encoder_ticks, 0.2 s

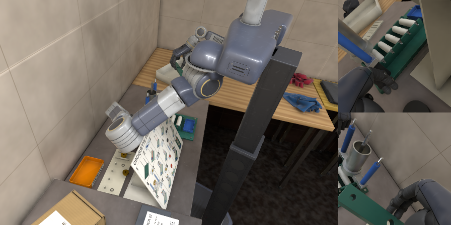R joints 89 58 -84 103 82 -71 -37, 422 -310 1078, 0 1 -100, 71 71 0, 25, tips 15 24 124, 24 64 126, 7 64 125, -10 43 56, -22 42 51. L joints 53 56 -114 76 101 -46 -77, 406 129 880, -1 -1 -100, 0 100 -1, 72, tips 15 -3 125, 24 -90 126, 6 -91 126, -10 -40 66, -21 -39 60. Torso joints 755. Base. Camera -123 825 1744, 34 -69 -63, -85 -52 10
3061,2711,1090,3219,2978,1235,1626,25,15,24,124,24,64,126,7,64,125,-10,43,56,-22,42,51,2653,2688,754,2914,3195,1522,1170,72,15,-3,125,24,-90,126,6,-91,126,-10,-40,66,-21,-39,60,755,0,0,2048

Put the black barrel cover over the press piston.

3061,2710,1089,3218,2978,1235,1625,10,17,43,119,23,56,123,6,56,121,-10,43,56,-22,42,50,2649,2664,747,2878,3198,1522,1115,72,15,-3,125,23,-90,126,6,-91,126,-10,-40,66,-21,-39,59,756,0,0,2048
